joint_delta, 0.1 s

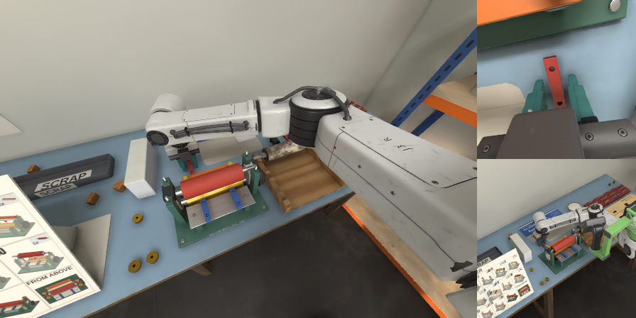R joints 19 80 -97 84 80 -82 -111, 913 172 14, 0 0 -100, 5 100 0, 31. Torso joints 357. Base. Head -25 50. Camera 512 162 474, 58 -27 -76, -43 -91 0

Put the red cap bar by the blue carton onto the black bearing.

R500500500499500500500471 B500500500
